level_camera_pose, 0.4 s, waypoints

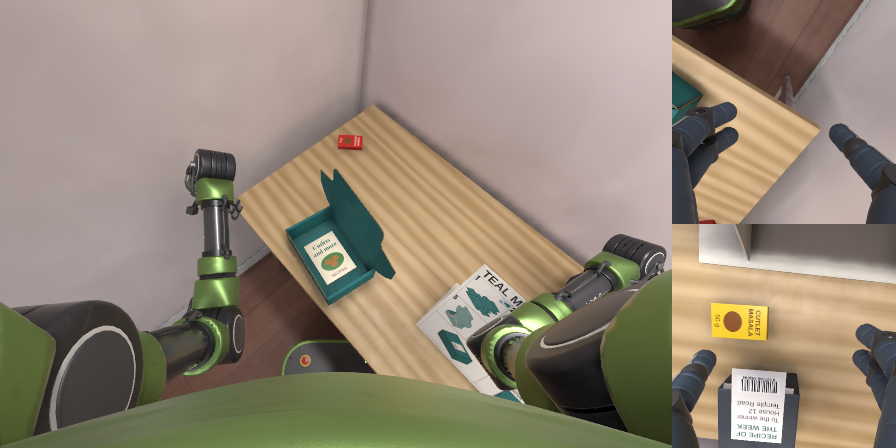R 626 812 131, -13 97 -19, -79 1 61, 117, tips 0 -67 146, 12 67 147, -12 66 147. L -328 774 427, 1 100 0, -94 1 35, 77, tips 0 47 146, 12 -47 147, -12 -46 147. Base. Head 0 64. Camera 1747, 0 90 44, 100 0 0
R657703283487597481421501561117t500500500i500500500m500500500 L418694357501600500406501535077t500500500i500500500m500500500 B500500500 E500500

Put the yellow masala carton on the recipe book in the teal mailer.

R671710266480596481430500572117 L418693357501600500406500535077
